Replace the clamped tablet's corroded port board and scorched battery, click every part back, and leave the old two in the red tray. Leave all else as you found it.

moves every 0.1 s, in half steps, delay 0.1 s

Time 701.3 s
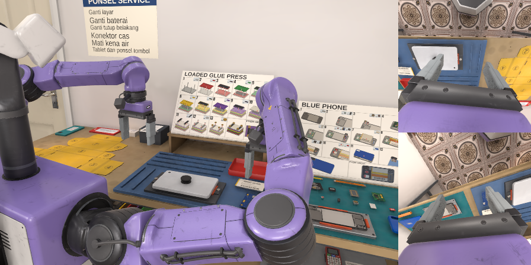C518 R544589417500600500412500548094e530568341 L451582469500600500412500548094e367536469

hold
R500496500 L500496500
R500488500e500488500 L500488500e500488500
R500474500e500474500 L500474500e500474500
R498460499e500460500 L498460499e499460502
R498448499e500450500 L498448499e500452500
R498438499e499442502 L498438499e501446496
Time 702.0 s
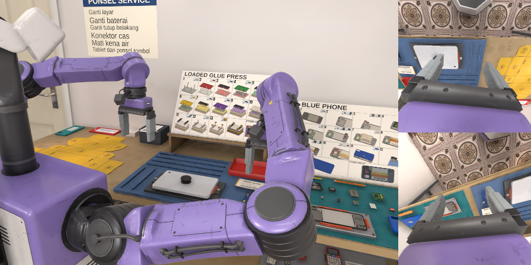C518 R544585417500600500412500548094e530564341 L451578469500600500412500548094e367533469

R500440500e499442502 L500440500e501446496
R500444500e499446502 L500444500e500448497
R500450500e500452500 L499452502e500450500
R500450500e500452500 L499452502e500450500
R499450502e500450500 L500450500e500450500
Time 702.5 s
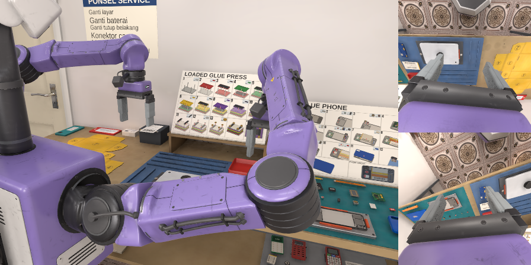C518 R544572416500600500412500548094e530552342 L451565469500600500412500548094e367521469

R499452502e500450500 L500450500e500450500
R500450500e500450500 L500450500e500450500
R500450500e500450500 L500450500e500450500
R500448500e500450500 L500448500e500450500
R500450500e500450500 L500450500e500450500
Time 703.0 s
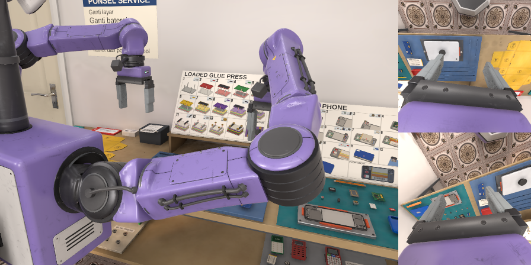C518 R544561417500600500412500548094e530541342 L451555469500600500412500548094e367510468

R500450500e500450500 L500450500e500450500
R500452500e500452500 L500452500e499450502
R500450500e500450500 L500450500e499450502
R498452499e501452498 L500452500e499450502
R498456499e501454498 L500456500e499452504
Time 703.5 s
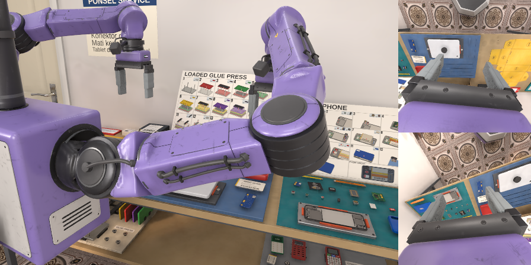C518 R544550417500600500412500548094e530530342 L451543469500600500412500548094e367499469

R498468499e503464497 L498468499e499460504
R500482500
hold
hold
hold
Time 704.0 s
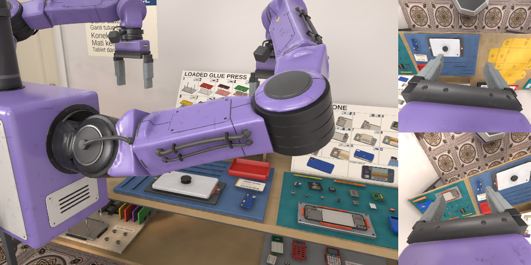C518 R544544416500600500412500548094e530523341 L451537469500600500412500548094e367492469

hold
hold
B500500503
B501500513
B502500528
R498500506 L496500505 B503500544
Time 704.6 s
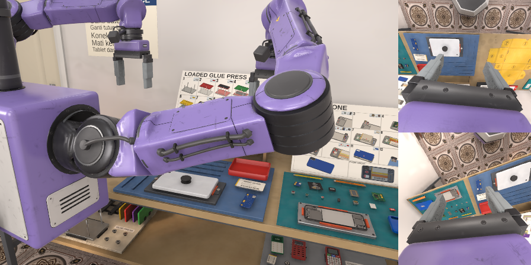C518 R544544418500600500411500546094e531523343 L450537469500600500411500546094e366492469

B504500556
B505500566
B505500571
R499498502 B505500573
B505500571
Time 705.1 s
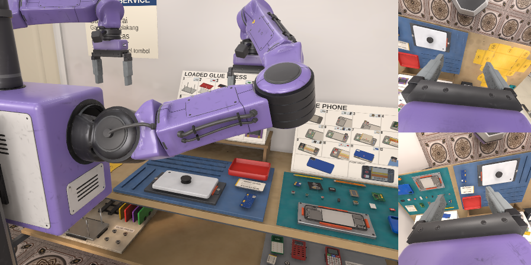C518 R532544450500600500404500527094e535523373 L429537480500600500404500527094e348492462

B505500566
B504500557
B503500545
R501500496 B502500531
L503498497 B501500515
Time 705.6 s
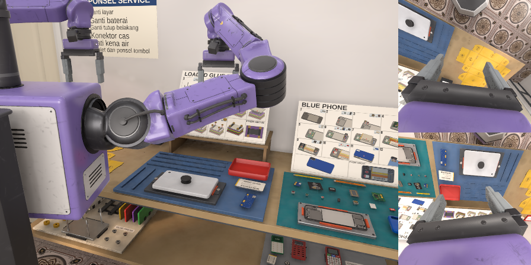C518 R513544480500600499400500505094e533523406 L406538486500600500400500505094e331492449

R505500494 L505498497
hold
hold
hold
hold
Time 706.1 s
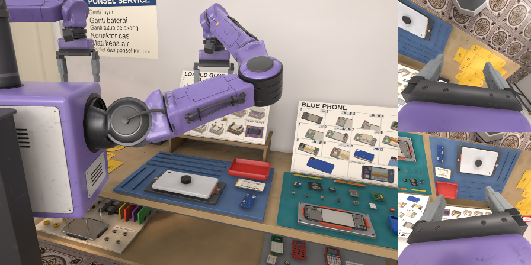C518 R511544482500600500400500502094e533523409 L404537486500600500400500502094e329492448

hold
hold
hold
R496512499500492500500 L511520493504502498500
R490524497500482500500 L520542488508504499460
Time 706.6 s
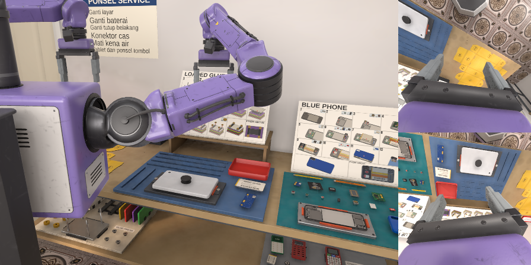C518 R511544482500600500400500502094e533523409 L403537486500600500400500502094e329492448

R481542495500470500500 L536572478514508499460
R477554494500462500500 L548592472518512497460
R474562491500458500500 L557606469521514496485
R472566490500456500500 L559612468522514495500
R471566492500454500500 L559612466522512495500
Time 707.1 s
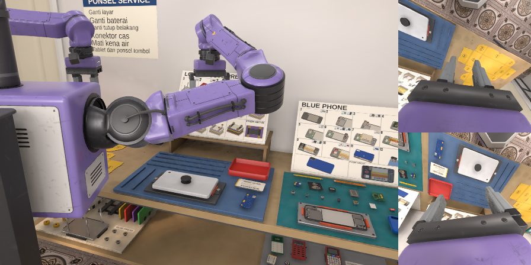C518 R507553481500600499402500480094e534528408 L411553482501599510400501508040e330496452

R471566492502454501500 L559612466522512495500
R471564492502454501500 L559610466522514495500
R472564490500454500500 L561610467522514495500
R472566490500454500500 L561612467522514495500
R471566492500454500500 L561612470523514493500
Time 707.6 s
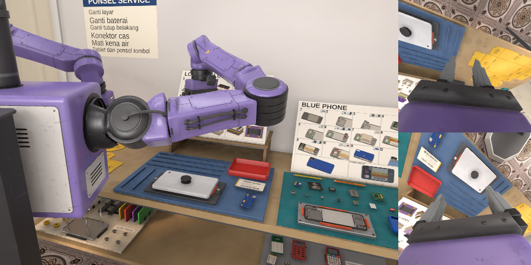C518 R501568479500600500415500448094e536534406 L424577475506596527402501518040e341501457

R471566492502454501500 L565610478523514493500
R471566492500454500500 L570606487522514495500
R474564491500456500500 L571598501519512495500
R474566491500456500500 L569586510519510495500
R475566493502454501500 L555564514517508495500
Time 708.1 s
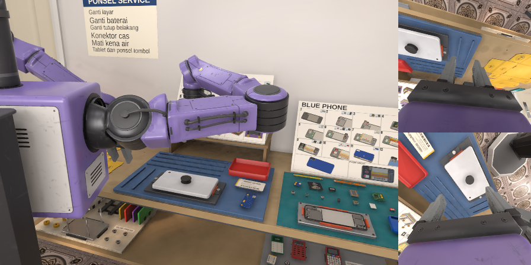C518 R495582477500600500438500422094e536538405 L439601470512590541404500528040e360509459

R477568494502456501500 L540542514513506497500
R479570494500462500500 L522520511507504498500
R481572495500472500500 L509508508
R485566496500482500500
R491556498
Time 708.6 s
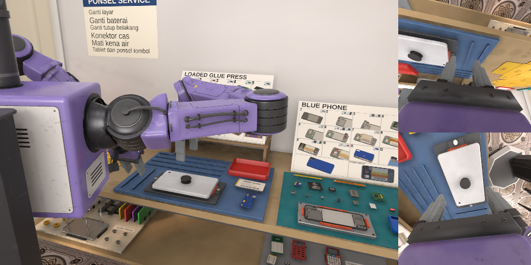C518 R490598476500600500464500407094e536540406 L447610473516587547405500532040e370515459

R496540499
R498528499
R500514500
hold
hold
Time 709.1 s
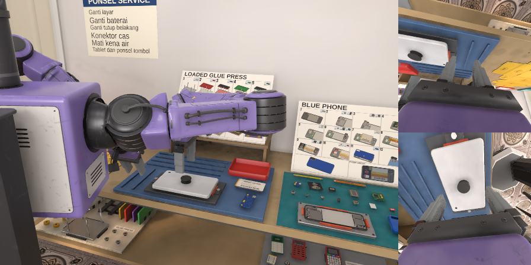C518 R489607476500600500468500405094e536540407 L447610473516587547405500532040e370515459

hold
R502522501 L508512506
R503544503500500500462 L515528513e507538514
R503562503 L523550519e509570523
R500566503 L525564520e508590528
R499558502 L519562518e508584522
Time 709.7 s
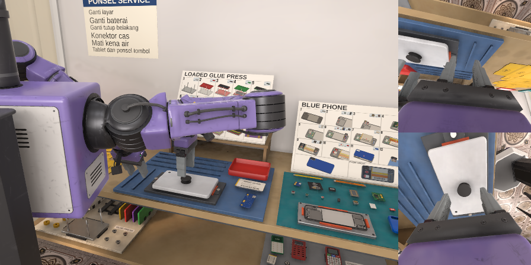C518 R489613476500600500468500405056e536540408 L450614475516587547405500532040e372521460

R499544502 L510552510e502572517
R500526500 L505540504e498554512
L500530500e495542509
L500520500
R500502500
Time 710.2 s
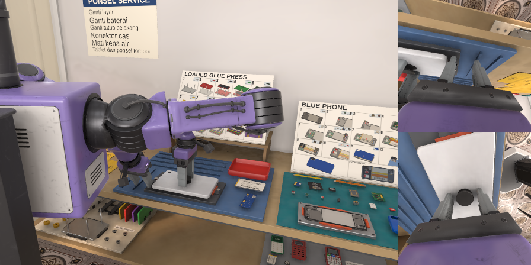C518 R489622476500600500468500405056e535539412 L452624477516586548405500532040e372535464

hold
hold
hold
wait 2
R505502504
R506502505
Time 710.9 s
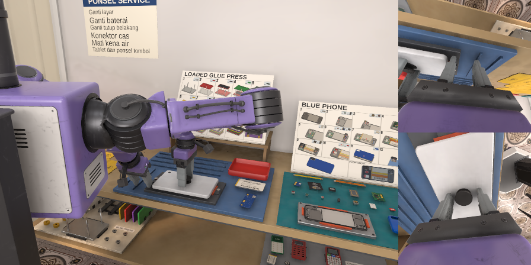C518 R489622476500600500468500405056e535540412 L452624477518586548405502532040e371536465

hold
hold
hold
R503502503500500500460
R503502503500500500460
R503502503499500502460
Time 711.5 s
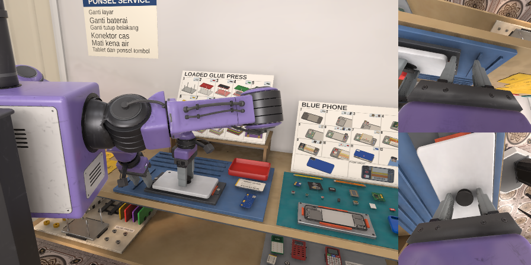C518 R489622476500600500468500405041e535540411 L452624477518586548405502532040e371536465

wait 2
R503498503
R503492503
R503484503
R503478503
R503472503
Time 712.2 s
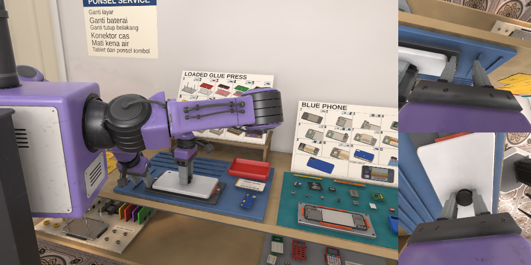C518 R489621476500600500468500405036e535540411 L452624477518586548405502532040e371536465

R502482501
R500492503
hold
hold
L500520500499500504500
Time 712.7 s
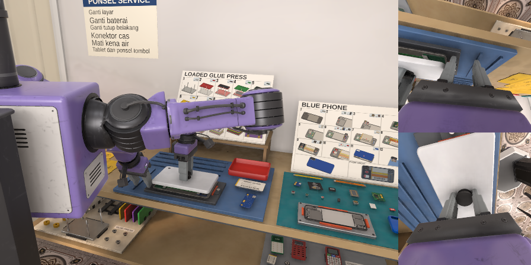C518 R489617476500600500468500405036e536540410 L452624477518586548405502532040e371536465

hold
R502500507 L500516500
R498492527 L500500500
R491484552 L498478499
R483484584 L491450492493496505500
R474488605 L477424484489494504500
R468494618 L451416475482490503500
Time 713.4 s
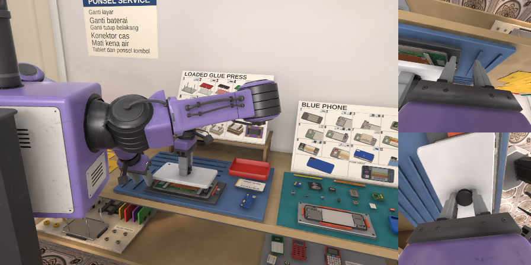C518 R489616484500600499468499405036e533535418 L452621477516587547405500531040e370533465

R467496623 L426420471478488505500
R468500624 L402438472475486505500
R468502624 L387458475475486505500
R468506624 L375474476473484504500
R469510620 L371482477472484506500
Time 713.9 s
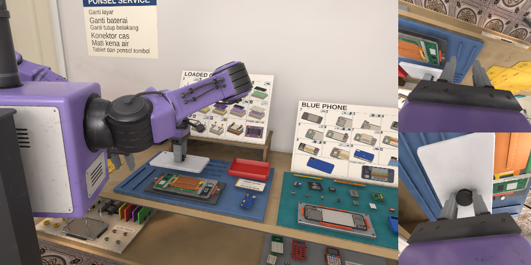C518 R482615510500600499468499405036e519529442 L436606471510594534403502523040e354523467

R475528603 L371484477472484506500
R481544580 L371484477474484507500e375500491
R491550549 L371484477474484507500
R497542523 L374486477474486507500
R499526507 L382486476475486505500
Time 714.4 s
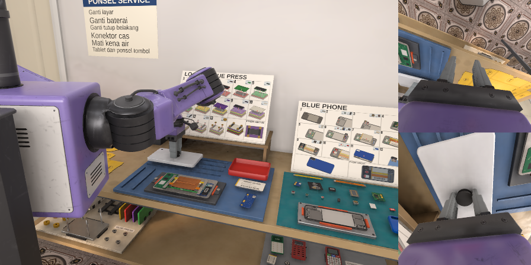C518 R476621530500600499468499405036e503535457 L408602467504599516401502511040e327522466

R502512501501500498513 L396488479478488505500
L420490484483490505500
R503506500 L444494490489494504500
L470498496493496502500
hold
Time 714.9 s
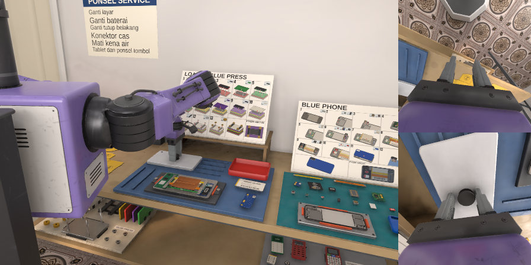C518 R476624531500600500468500405049e502537458 L388599462501600502400501503040e307522459

L497500500
hold
hold
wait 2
R503486500
R502468494
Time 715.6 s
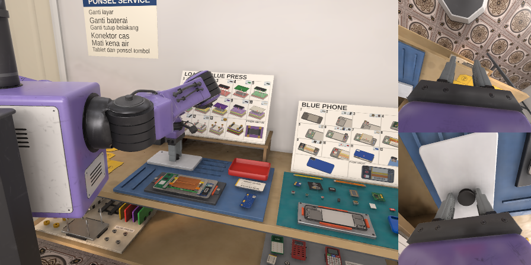C518 R476624531500600500468500405049e502537458 L386599462500600500400500502040e305522458

R501456470
R499458435502500501488
R498470401
R496482378
R497494368
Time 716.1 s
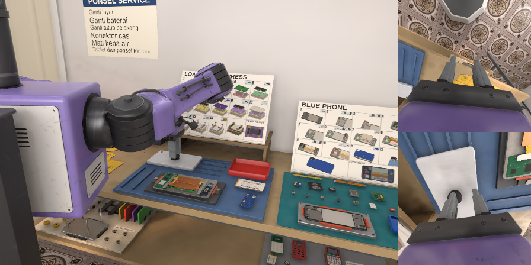C518 R476616520500600501468501405037e510531451 L386599462500600500400500502040e305522458

R496498365
R496502363
R496504365
R496516375
R496528394
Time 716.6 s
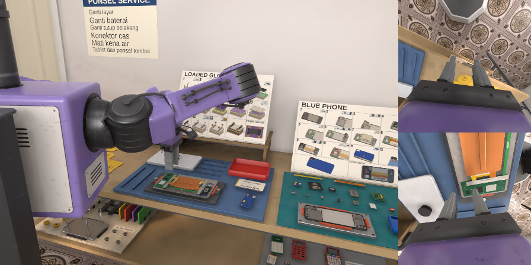C518 R476616491500600501468501405037e525529433 L386599462500600500400500502040e305522458

R497538428
R499540463
R500528487
hold
hold
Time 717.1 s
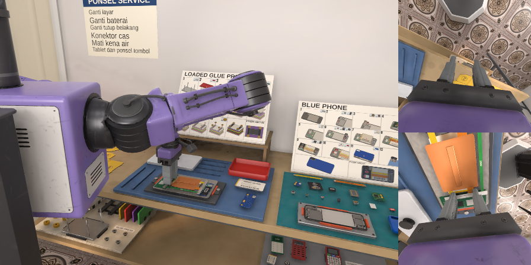C518 R475623479500600501468500405037e530533425 L386599462500600500400500502040e305522458

hold
R498506499
R497506497500500500463
hold
hold
hold
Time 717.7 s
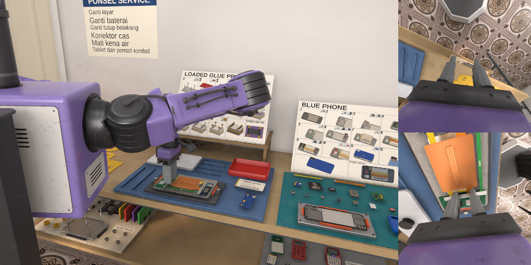C518 R475623479500600501468500405026e530533426 L386599462500600500400500502040e305522458

R497504500
R497498500
R497492500
R497484500
R497478500
R498476499
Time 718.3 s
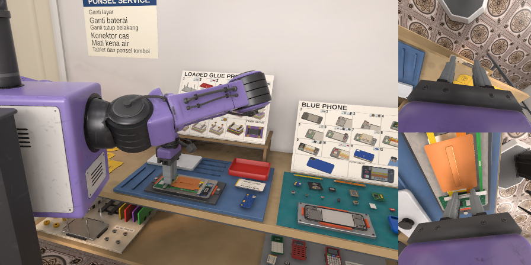C518 R475622479500600500468500405026e530532425 L386599462500600500400500502040e305522458

R500484500
hold
R502496501
hold
hold
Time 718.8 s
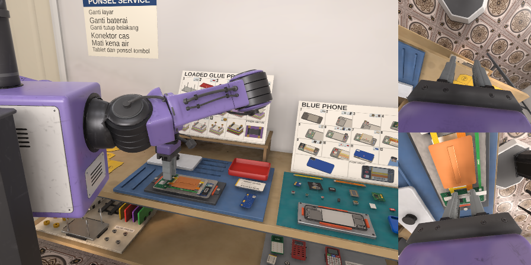C518 R475619479500600500468500405026e530532424 L386599462500600500400500502040e305522458

hold
hold
hold
R498500499
hold
hold
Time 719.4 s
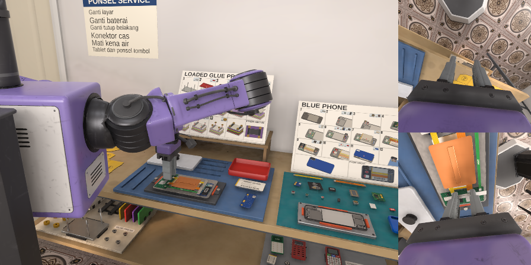C518 R475619479500600500468500405026e530532424 L386599462500600500400500502040e305522458

R498498499
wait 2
R500500500
R510498510
R527492527
R548490549
R567492570
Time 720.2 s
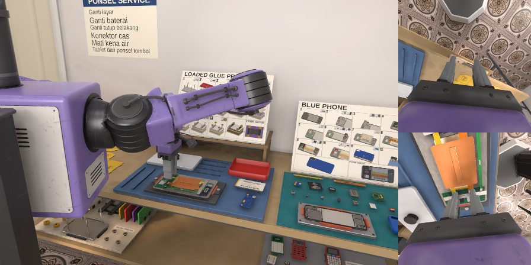C518 R476618480500600500468500405026e530532424 L386599462500600500400500502040e305522458

R578496582
R583498588
R584500590
R586500588
R586502588
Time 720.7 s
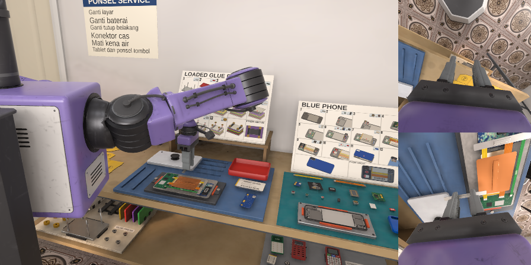C518 R492617498499600500468500405026e528531428 L386599462500600500400500502040e305522458

R584508587
R576522580
R563540565
R541548544501500498500
R521546522
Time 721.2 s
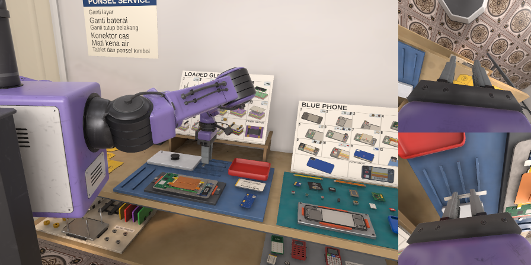C518 R509620516499600500468500405026e522533439 L386599462500600500400500502040e305522458

R508534506
hold
R500506500500500500510
R500504500500500500507
hold
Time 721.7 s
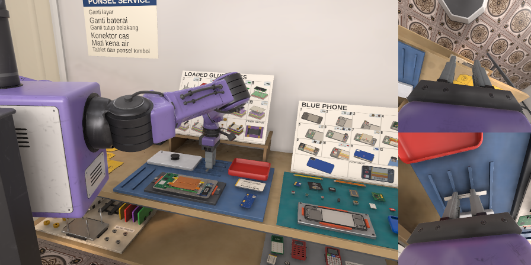C518 R512626519500600500468500405028e520536443 L386599462500600500400500502040e305522458

hold
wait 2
R500486497
R497466487
R492452460
R484454425500500500503
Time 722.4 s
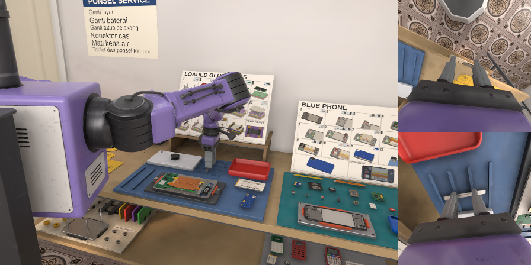C518 R512624518500600500468500405033e521535441 L386599462500600500400500502040e305522458

R478468397
R476484384
R475494379
R475500379
R472502379
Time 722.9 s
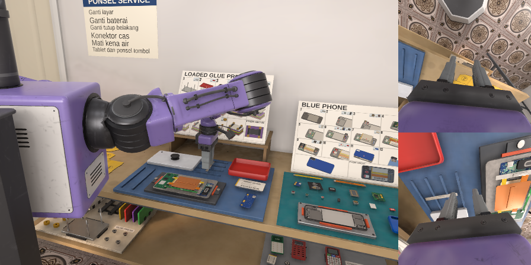C518 R508618498500600501468501405036e531533422 L386599462500600500400500502040e305522458

R472504382
R474510393
R478518410
R485526439
R494530467
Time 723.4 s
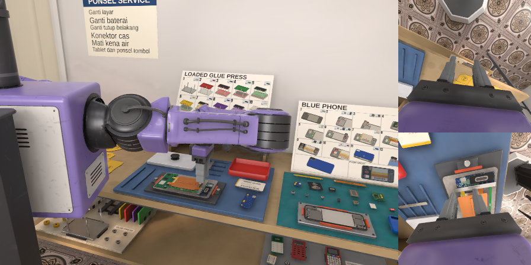C518 R503619474499600501468501405036e537550398 L386599462500600500400500502040e305522458

R497522487
hold
hold
hold
R500504500500500500463
